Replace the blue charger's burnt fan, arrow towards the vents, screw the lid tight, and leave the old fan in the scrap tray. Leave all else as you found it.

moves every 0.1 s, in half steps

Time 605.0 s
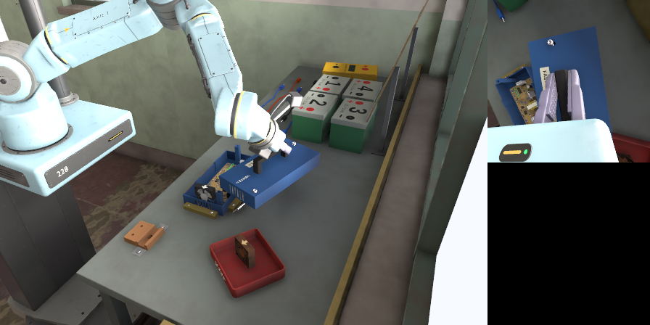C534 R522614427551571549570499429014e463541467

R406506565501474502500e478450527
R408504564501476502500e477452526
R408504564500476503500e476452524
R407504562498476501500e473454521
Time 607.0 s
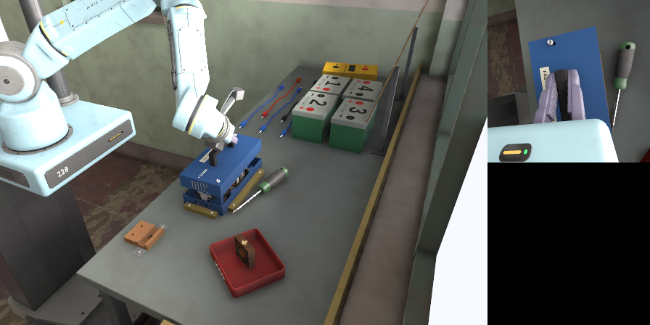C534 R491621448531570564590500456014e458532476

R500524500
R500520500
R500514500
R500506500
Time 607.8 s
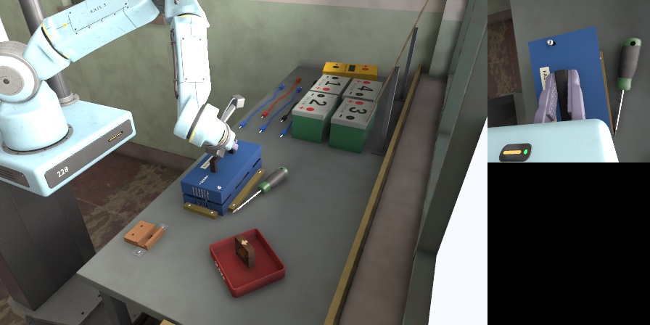C534 R491625448531570564590500456014e459535476

hold
hold
hold
hold
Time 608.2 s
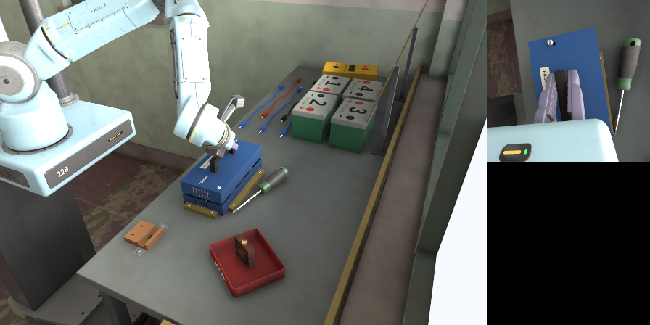C534 R491625448531570564590500456014e459535476

hold
hold
hold
hold
hold
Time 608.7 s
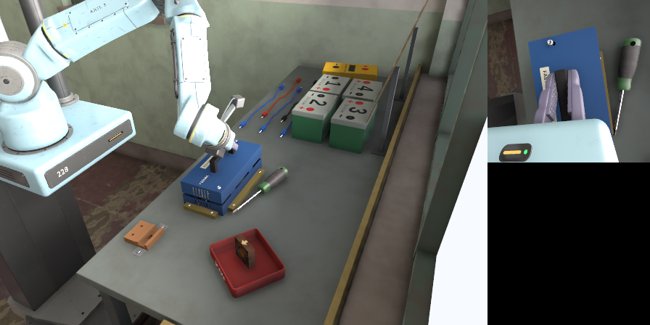C534 R491625448531570564590500456014e459535476

hold
hold
hold
hold
hold
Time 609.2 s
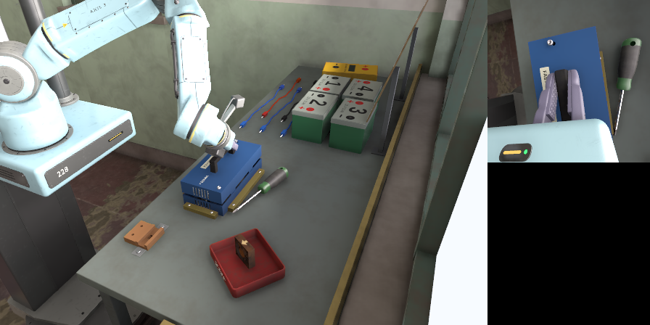C534 R491625448531570564590500456014e459535476

hold
hold
hold
hold
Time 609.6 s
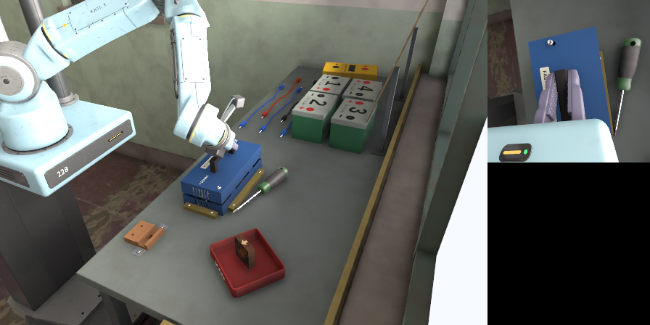C534 R491625448531570564590500456014e459535476

hold
hold
hold
hold
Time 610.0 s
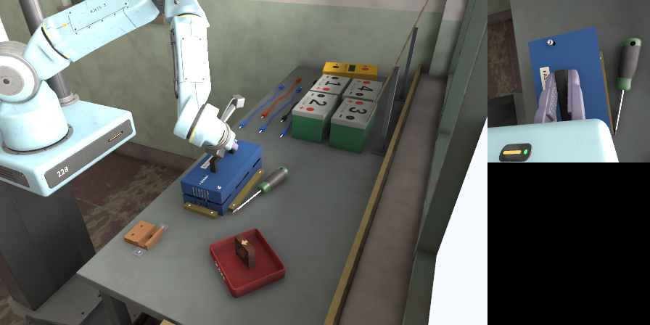C534 R491625448531570564590500456014e459535476

hold
hold
hold
hold
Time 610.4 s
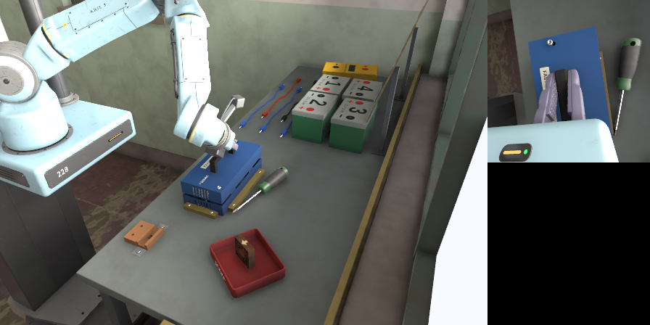C534 R491625448531570564590500456014e459535476

hold
hold
hold
hold
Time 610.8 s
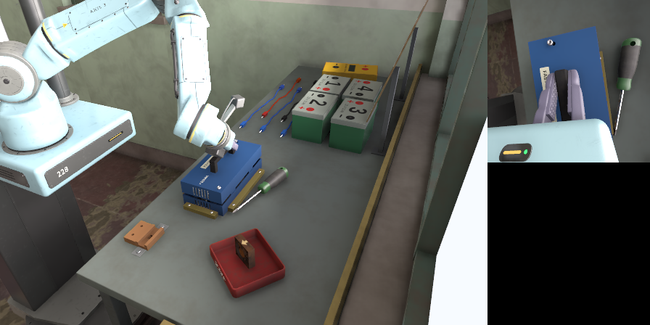C534 R491625448531570564590500456014e459535476

hold
hold
hold
hold
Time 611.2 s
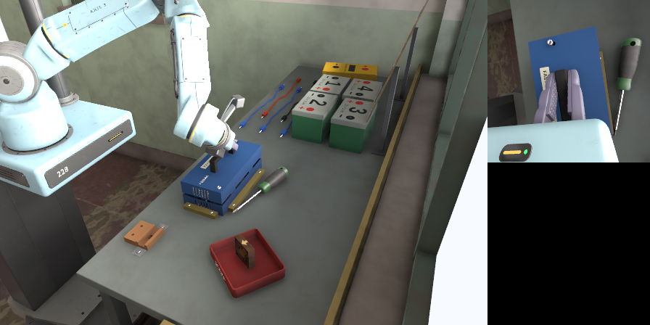C534 R491625448531570564590500456014e459535476

hold
hold
hold
hold
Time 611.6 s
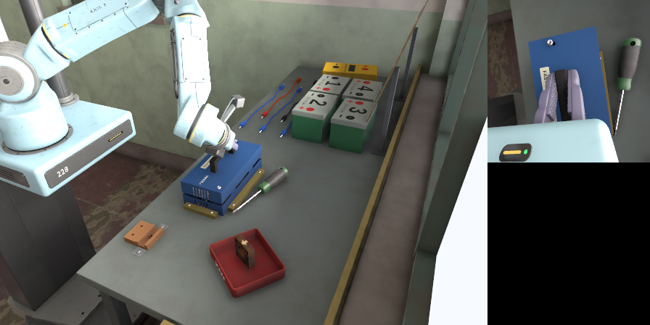C534 R491625448531570564590500456014e459535476

hold
hold
hold
hold
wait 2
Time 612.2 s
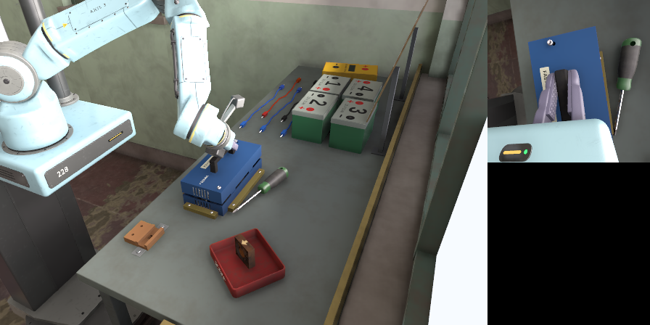C534 R491625448531570564590500456014e459535476

hold
hold
hold
hold
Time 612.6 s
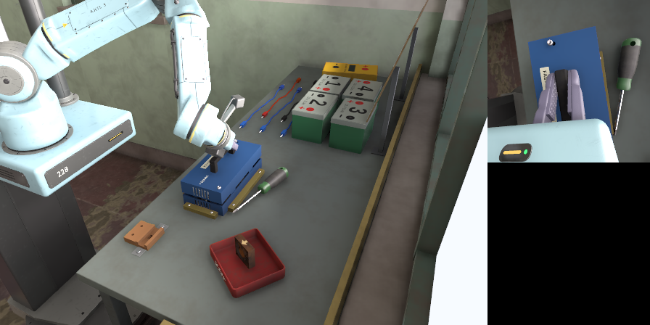C534 R491625448531570564590500456014e459535476

R500502500
R500504500
R500506500
hold
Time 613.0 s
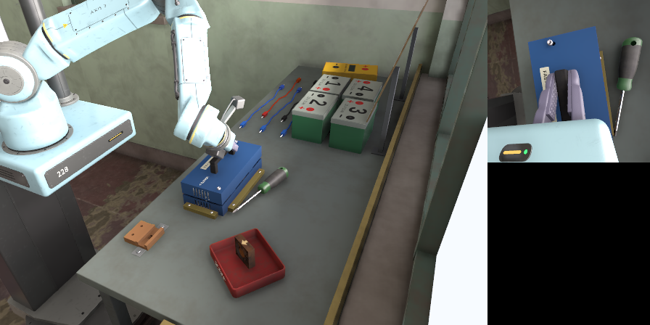C534 R491625448531570564590500456014e460536476

R499502498
R499500498498500501500
hold
R500502500
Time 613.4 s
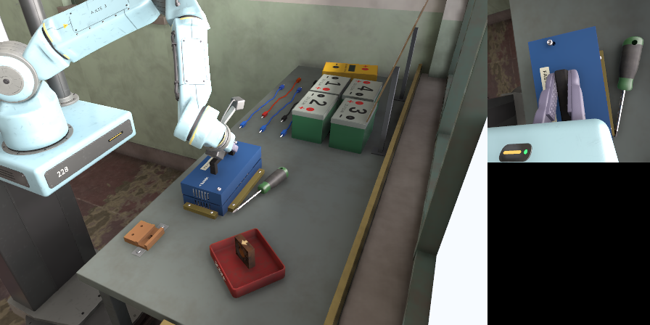C534 R491626448531570564590500456014e460536476

hold
hold
hold
R498502501
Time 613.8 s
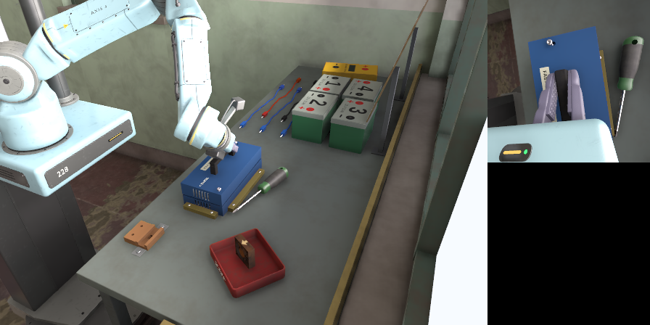C534 R491626448531571564590500456014e460537476

R498504501
hold
hold
hold
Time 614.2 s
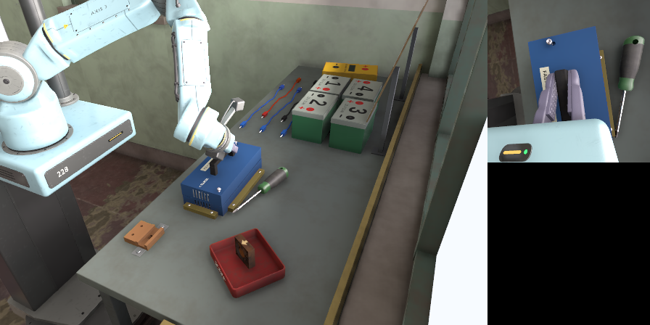C534 R491626448531570564590500456014e460537476

hold
R500502500
hold
R500502500
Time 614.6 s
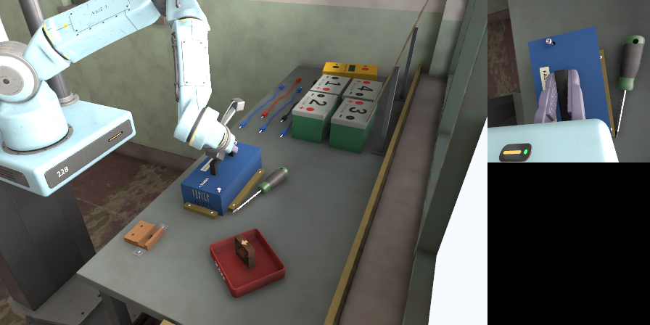C534 R491627448531571564590500456014e460537476

R500504500
hold
R500504500
hold
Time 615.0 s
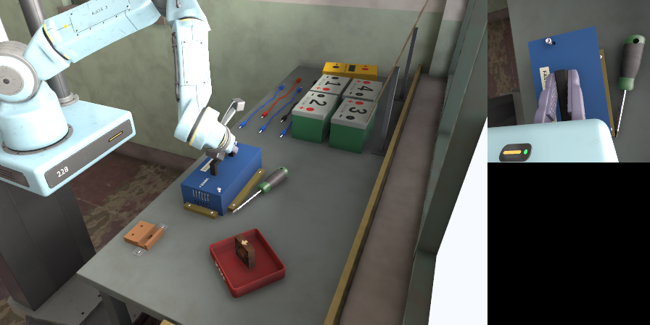C534 R491627448531571563590500456014e460537477

hold
R500504500500500500511
R501500502
R504488502495500504500
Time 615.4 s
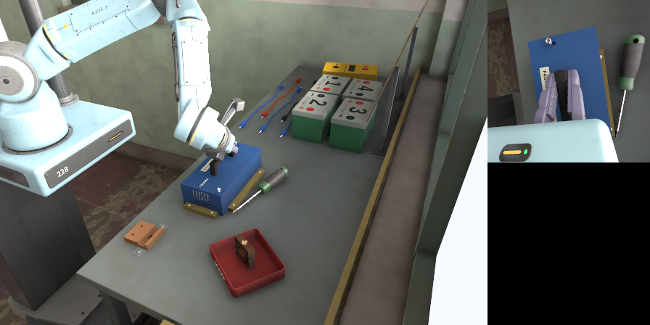C534 R491627448531571563590500456014e460537477

R506476505486500508505
R507468515473500514500
R505470526459500519500
R505484542454500523500
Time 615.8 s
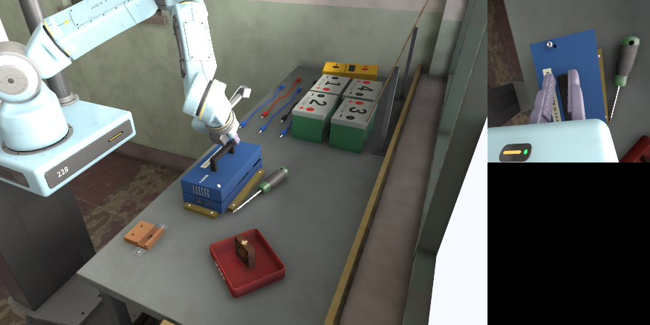C534 R492621451523585548590500456020e454536493

R504500550453500524500
R503514546454500523500e455548611
R501524534456500522500e459540585
R501532517459500519500e473536554
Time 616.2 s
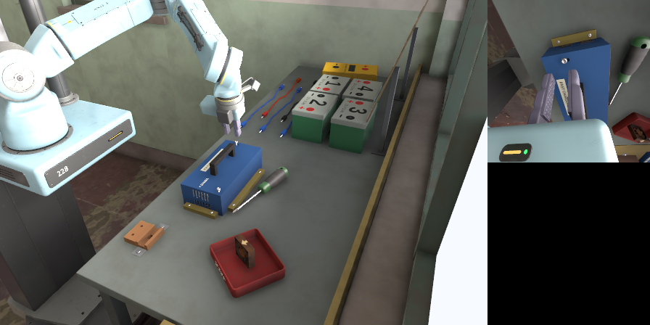C534 R493623461507598516590500456020e445545516

R501534504467500516500e484532535
R500522500482500509500e492520519
R500508500e498504504
hold
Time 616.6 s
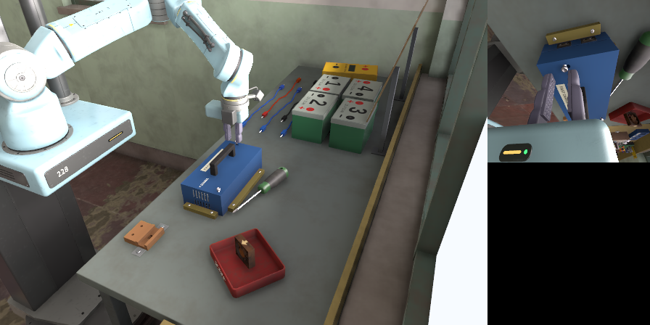C534 R493628461500600500590500456020e443549520

hold
hold
hold
hold
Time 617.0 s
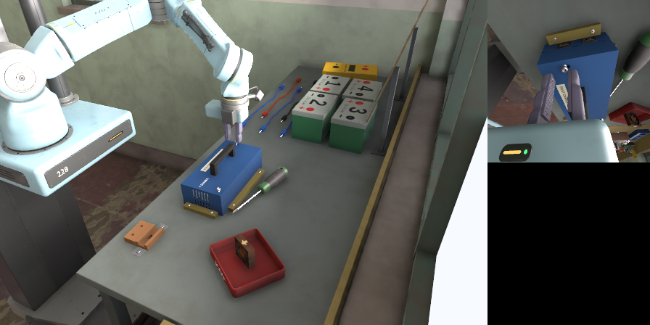C534 R493628461500600500590500456020e443549520

hold
hold
hold
hold
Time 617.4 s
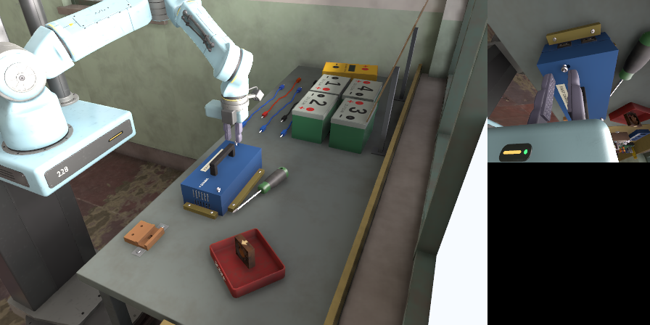C534 R493628461500600500590500456020e443549520

hold
hold
hold
hold
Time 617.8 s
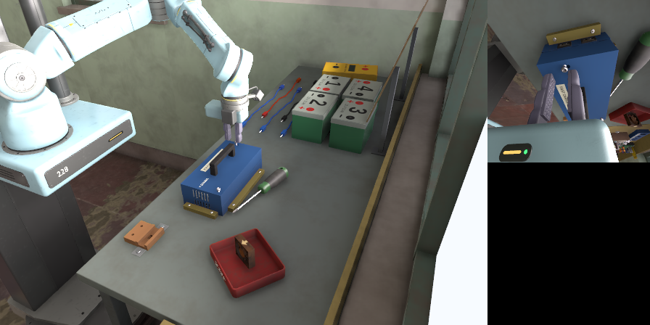C534 R493628461500600500590500456020e443549520

hold
hold
hold
hold
